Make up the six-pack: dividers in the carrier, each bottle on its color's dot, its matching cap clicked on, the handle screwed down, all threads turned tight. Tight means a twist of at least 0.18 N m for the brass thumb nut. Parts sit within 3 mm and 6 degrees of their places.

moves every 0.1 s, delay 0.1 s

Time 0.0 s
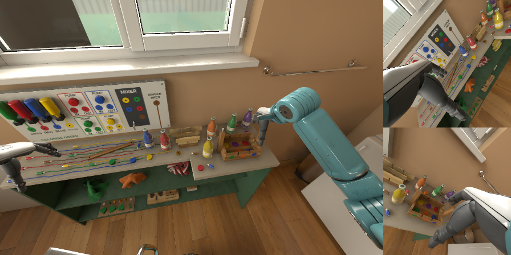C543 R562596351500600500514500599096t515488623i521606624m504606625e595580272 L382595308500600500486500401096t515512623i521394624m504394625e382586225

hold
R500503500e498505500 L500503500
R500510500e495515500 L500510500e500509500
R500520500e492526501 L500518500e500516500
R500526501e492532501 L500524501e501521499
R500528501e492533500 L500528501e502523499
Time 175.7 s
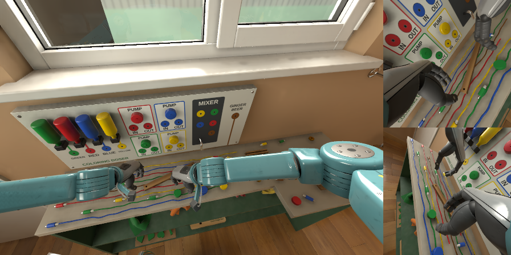C543 R487634313501600499420501560045t515517624i521577625m504577626e576564290 L444631317500600500486500401036t515478624i521428626m504428626e373565268

R488517502
R495509501
R499503501
hold
hold
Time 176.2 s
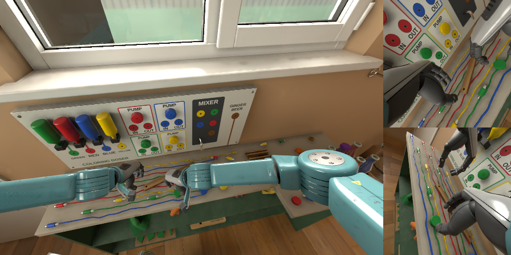C543 R481641314501600500420501560045t515517624i521577625m504577626e569569289 L444631317500600500486500401036t515478624i521428626m504428626e373565268

hold
R501502500500500501500
R501504500
R501509500
R500515500e496506498
R500519500e495508497
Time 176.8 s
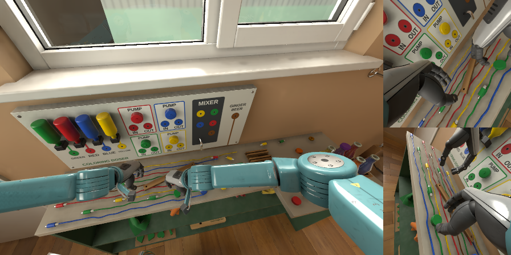C543 R482644314500600500420500560045t515517624i521577625m504577626e569570288 L444631317500600500486500401036t515478624i521428626m504428626e373564268

R500519500e495509496
R500517499
R500513500
R500507500
hold
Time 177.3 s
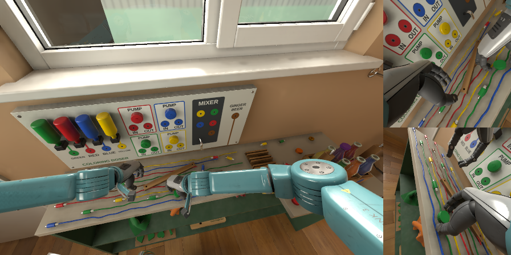C543 R482652314500600500420500560045t515517624i521577625m504577626e567574286 L444630317500600500486500401036t515478624i521428626m504428626e373564268

hold
Rt500504500i500497500m500497500
Rt500506500i500495500m500494500
Ri500495500
Rt500504500i500495500m500494500
Rt500504500i500495500m500494500
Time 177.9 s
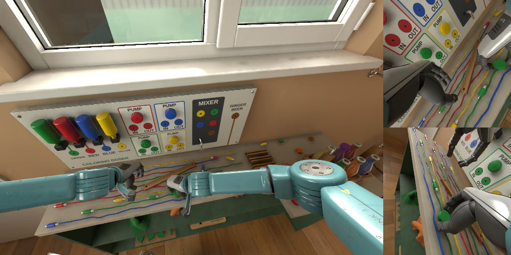C543 R481652314500600500420500560034t515523624i521572625m504571626e567575286 L444631317500600500486500401036t515478624i521428626m504428626e373565268

Ri500495500m500494500
Rt500504500i500495500m500494500
Rt500499500i500495500m500499499
Rt500501500i500499500m500498499
Rt501507499i499497499m500497499
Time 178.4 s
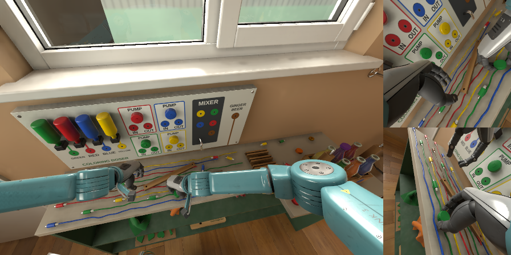C543 R481652314500600500420500560028t515523625i521566626m504566626e567575286 L444631317500600500486500401036t515478624i521428626m504428626e373565268

Rt501513497i499495498m501496499
Rt501516496i499493497m501495498
Rt501514496i500493498
Ri500491498m500494498
hold
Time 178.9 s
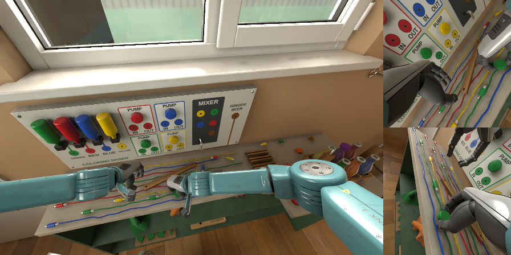C543 R482652314500600500420500560025t515526624i521566625m504566625e567575286 L444631317500600500486500401036t515478624i521428626m504428626e373565268

hold
R502490500
R506479500500501500500
R519473500500505500500
R533474498500507500500
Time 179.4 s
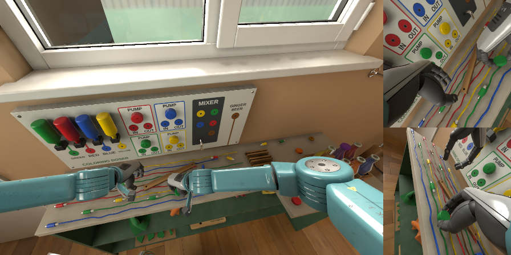C543 R483647314500600500421500561025t515526624i521565625m504566625e569573287 L444631317500600500486500401036t515478624i521428626m504428626e373564268

R545476498500510500500e544486493
R551478497500511500500e547485489
R553480497500512500500
R554482497499512500500
R555483497499512499500 L500500500
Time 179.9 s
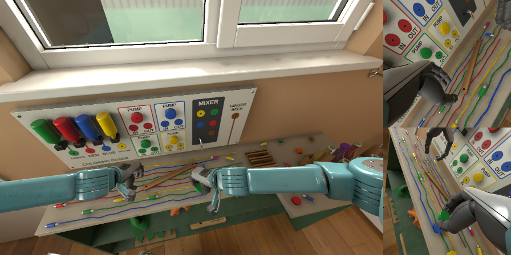C543 R508635312499600501434499575025t515526624i521565625m504566625e591566282 L444630317500600500486500401036t515478624i521428626m504428626e373564268

R556484497500512499500e542483474
R555484498500512500500e540481471
R555485498500512500500e538481468
R555484500500512500500
R555485500499512499500
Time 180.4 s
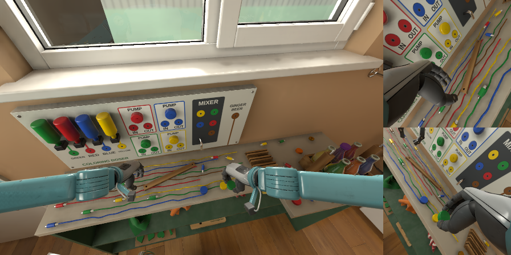C543 R536626311499600501452499588025t515526624i521565625m504566625e613558267 L444630317500600500486500401036t515478624i521428626m504428626e373564268

R555484502499512499500
R555484502500512500500
R555484504500512500500
R555484505500512500500e516480465
R555484506500513500500
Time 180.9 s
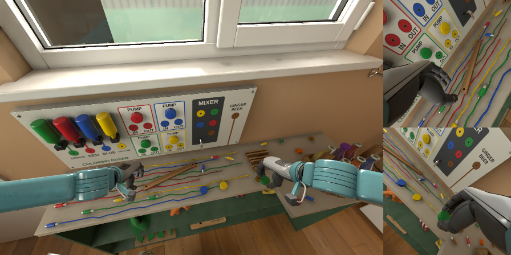C543 R565618312499600500472499596025t515526624i521565625m504566625e627548248 L444630317500600500486500401036t515478624i521428626m504428626e373564268

R555484507500513500500
R555484509499512499500
R555483510500512499500
R554484511500513500500
R554483512500513500500
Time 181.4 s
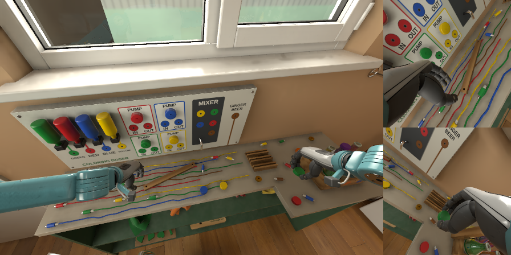C543 R594610317500600500494500600025t515526624i521565625m504566625e631541233 L444631317500600500486500401036t515478624i521428626m504428626e373564268

R554484512500512500500
R554484513500512499500
R554486514500513499500
R554487514500513500500
R555491514500513500500
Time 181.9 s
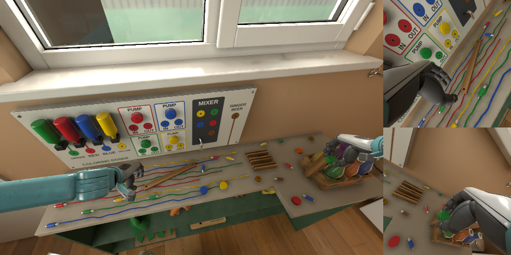C543 R622602323499600500517500599025t515526624i521565625m504566625e632539229 L444631317500600500486500401036t515478624i521428626m504428626e373564268

R553497513500512499500e499497512
R546507511500511499500
R536515509500509499500
R521521506
R509520503501502500500
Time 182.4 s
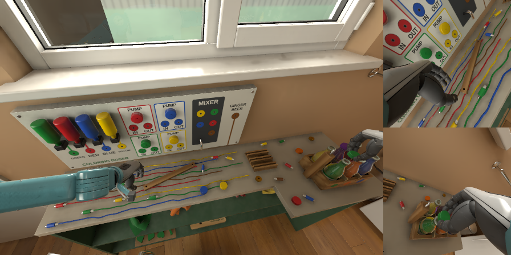C543 R645604329499600500535500594025t515526624i521565625m504566625e631539235 L444631317500600500486500401036t515478624i521428626m504428626e373564268

R502513500
hold
R499501500
hold
hold
hold
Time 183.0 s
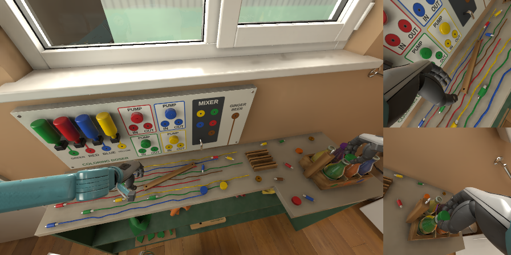C543 R646609329499600501536500593025t515526624i521565625m504566625e631541237 L444631317500600500486500401036t515478624i521428626m504428626e373564268

R500502501499500500500
R500504502
R500508501
R500511500
R500513499
R500511500t500513497
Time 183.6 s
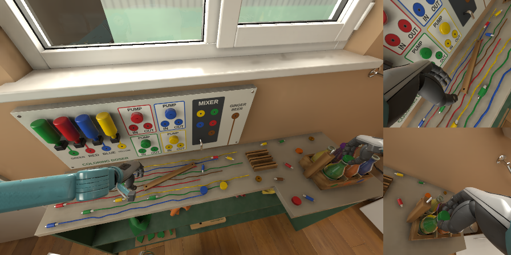C543 R646612330499600500536501593025t515526624i521565625m504566625e630542238 L444631317500600500486500401036t515478624i521428626m504428626e373564268

R500507500
hold
hold
hold
hold
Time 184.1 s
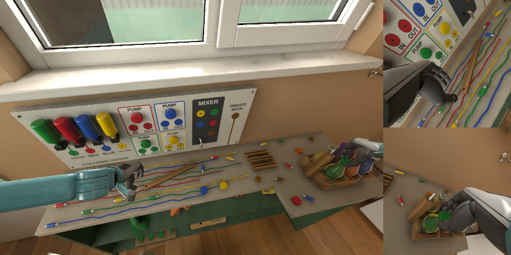C543 R646615330499600500536500593025t515526624i521565625m504566625e630542239 L444631317500600500486500401036t515478624i521428626m504428626e373564268

Rt500507499i500496499m500497499
Rt501500500i500499500m500499500
Rt500499500i500501500m500501500
Rt500499500i500502500m500502500
Rt500499500i500503500m500503500
Rt500498500i500503500m500503500
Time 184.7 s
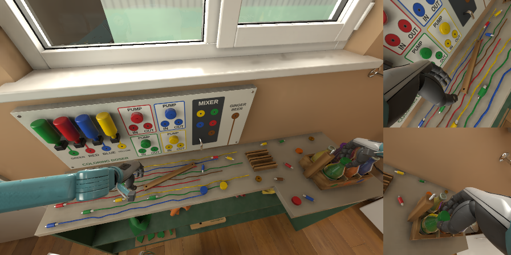C543 R646615330499600500536500593028t515524624i522567625m504567626e630542239 L444631317500600500486500401036t515478624i521428626m504428626e373564268

Rt500497500i500503500m500503500
Rt500498500i500504500m500504500
hold
hold
R500497500
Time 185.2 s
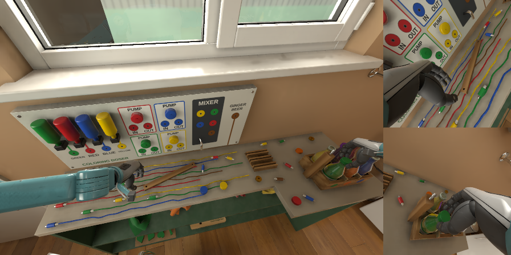C543 R646615330499600500536500593036t515521624i522572626m504572626e630542239 L444631317500600500486500401036t515478624i521428626m504428626e373564268

R500493500m501500500
R500490500
R501489498500500499500i499500500
R501491498
hold
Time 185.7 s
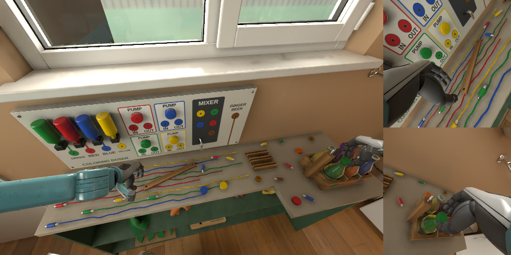C543 R646611329500600500536500593037t515521624i521572626m504573626e630542238 L444631317500600500486500401036t515478624i521428626m504428626e373564268

R500499500
hold
Rt500505500i500495500m500494500
hold
Ri500494500m500494500
Rt500504500i500494500m500494499
